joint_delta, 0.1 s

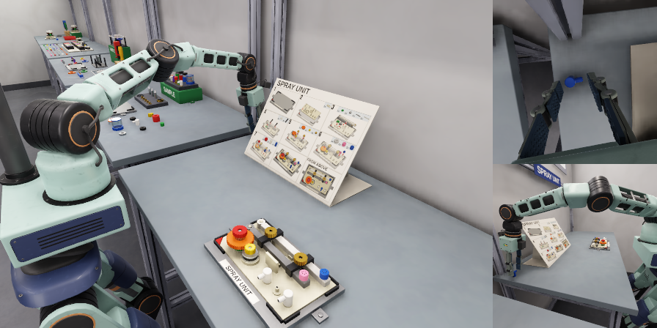R joints -40 75 -51 41 50 65 -2, 719 290 41, 22 3 -98, 17 -98 1, 47. Torso joints 380. Base. Camera 15 -713 525, 48 74 -47, 84 -55 -1

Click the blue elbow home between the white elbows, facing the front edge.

R504508502492500496503500
